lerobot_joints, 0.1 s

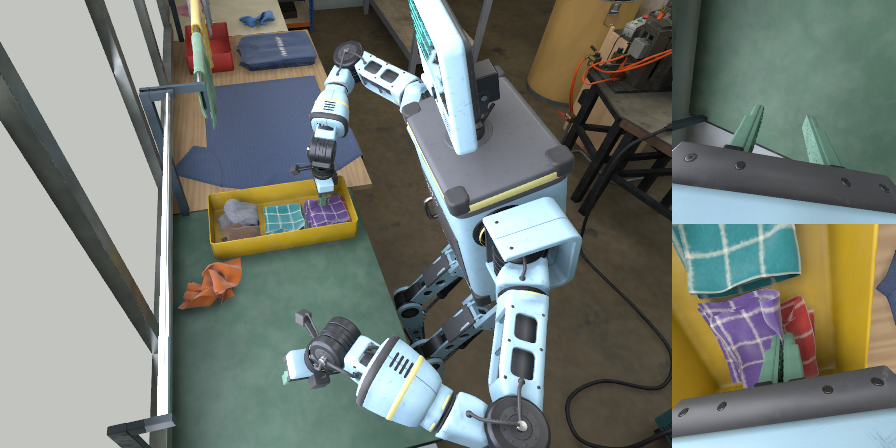R joints 118 64 -123 129 73 -67 65, 357 -294 45, 1 -1 -100, 4 -100 1, 3. L joints 94 68 -73 113 78 -73 -40, 509 322 164, 33 -17 -93, -94 -12 -31, 49. Torso joints 445. Base. Camera 522 714 1086, -14 -65 -75, -98 19 2
{"right_j1.pos": 118.0, "right_j2.pos": 63.9, "right_j3.pos": -123.3, "right_j4.pos": 128.7, "right_j5.pos": 72.9, "right_j6.pos": -66.8, "right_j7.pos": 65.5, "right_grip.pos": 2, "left_j1.pos": 94.3, "left_j2.pos": 67.6, "left_j3.pos": -72.7, "left_j4.pos": 112.9, "left_j5.pos": 77.7, "left_j6.pos": -72.6, "left_j7.pos": -39.7, "left_grip.pos": 45, "t1.pos": 445.0, "forward.pos": 0.0, "left.pos": 0.0, "turn_left.pos": 0.0}

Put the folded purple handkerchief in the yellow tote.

{"right_j1.pos": 118.1, "right_j2.pos": 64.3, "right_j3.pos": -123.3, "right_j4.pos": 128.7, "right_j5.pos": 73.0, "right_j6.pos": -66.6, "right_j7.pos": 64.9, "right_grip.pos": 0, "left_j1.pos": 94.3, "left_j2.pos": 67.6, "left_j3.pos": -72.7, "left_j4.pos": 112.9, "left_j5.pos": 77.7, "left_j6.pos": -72.6, "left_j7.pos": -39.7, "left_grip.pos": 45, "t1.pos": 445.0, "forward.pos": 0.0, "left.pos": 0.1, "turn_left.pos": 0.0}
